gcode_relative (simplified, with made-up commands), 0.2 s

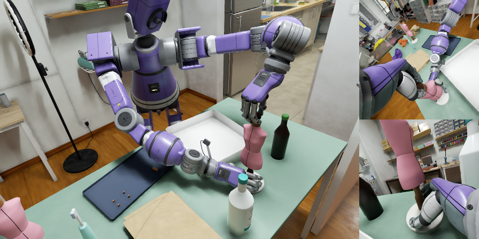R 539 300 32, -22 79 -57, 88 42 24, 64, tips 16 8 124, 21 87 125, 4 87 125, -13 88 121. L 542 294 295, -6 17 -98, -30 94 18, 18, tips 16 -31 124, 21 -63 125, 4 -65 125, -13 -61 122. Base. Camera 1063 20 661, -83 7 -55, 15 99 -9

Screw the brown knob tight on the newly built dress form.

T1 G91 G1 X0.0 Y0.0 Z0.0 A0.0 B0.0 C0.0 S68.1
T2 G91 G1 X-1.0 Y0.8 Z-0.1 A0.0 B0.0 C-24.2 S3.4
